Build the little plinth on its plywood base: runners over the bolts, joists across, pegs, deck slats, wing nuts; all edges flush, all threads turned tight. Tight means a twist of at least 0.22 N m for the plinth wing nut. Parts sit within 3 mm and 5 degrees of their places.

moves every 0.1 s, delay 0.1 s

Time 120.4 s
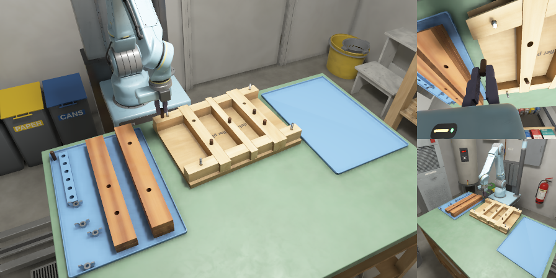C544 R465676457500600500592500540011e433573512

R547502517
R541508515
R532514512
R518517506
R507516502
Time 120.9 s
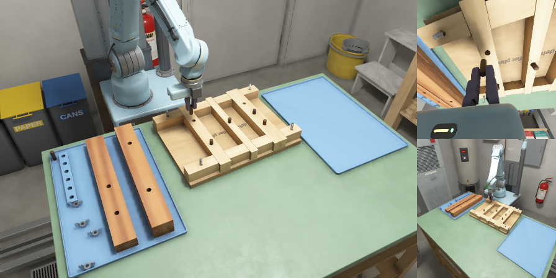C544 R489680466499600500591501541011e443575508

R502510501
hold
R500500500
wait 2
R499501500
R499503499
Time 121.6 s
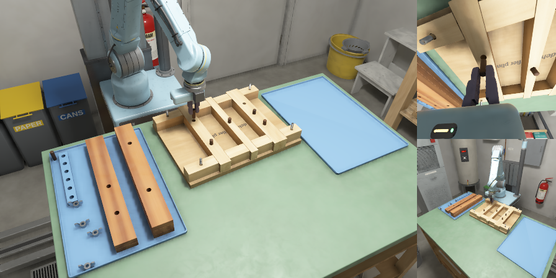C544 R490684466500600500591500541011e445577505

R500506499
R500507500
R500506500
R500505500
R500505500
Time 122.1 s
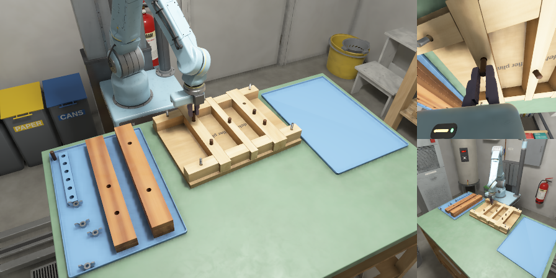C544 R490686466500600500591500541011e447577504

R500505500
hold
hold
hold
R500503500
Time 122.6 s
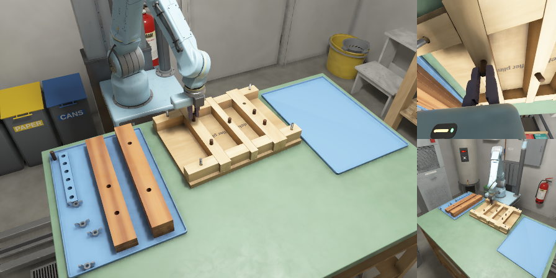C544 R490688466500600500591500541011e447578503

R500507500
R500509500
R500508500500500499510
R500505500
hold
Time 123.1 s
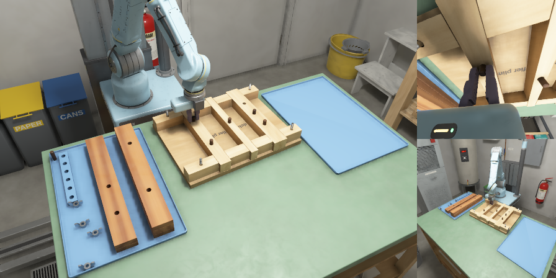C544 R490692466500600500591500541020e449579501

hold
hold
R501500501
R502498501
R502491501
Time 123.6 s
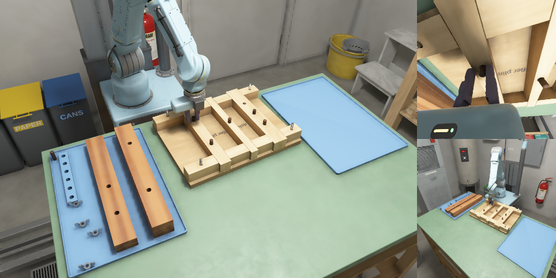C544 R490692466500600500591500541021e449579501

R500483500
R493476498
R485475495
R471483492
R459494488
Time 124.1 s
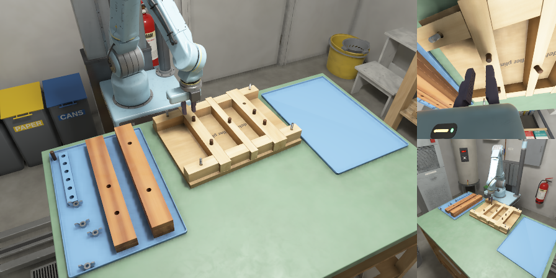C544 R488682465501600500591500541021e443576506

R452500486
R450500485
R448500485
R448500485
R447500485500500501500
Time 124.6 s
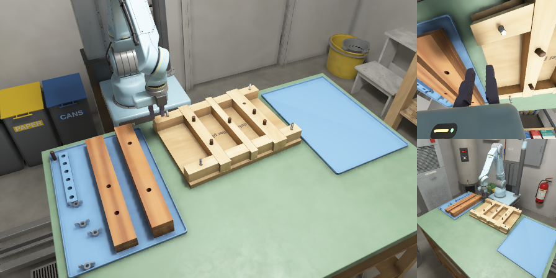C544 R459681457501600500591499541021e433573510

R449500484
R449500485
R448500485
R448500485
R448500484
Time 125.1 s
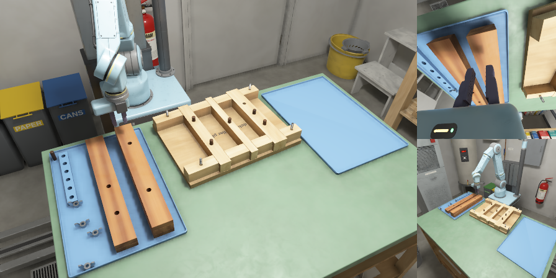C544 R433681450500600500591500541021e426573508

R448500484
R448500484
R448500485
R449500485
R448501485
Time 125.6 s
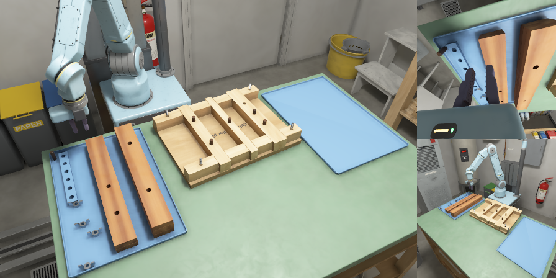C544 R402681440500600500591500541021e419575501

R450503486
R459512488500500500500
R468521490
R482524494
R494520498
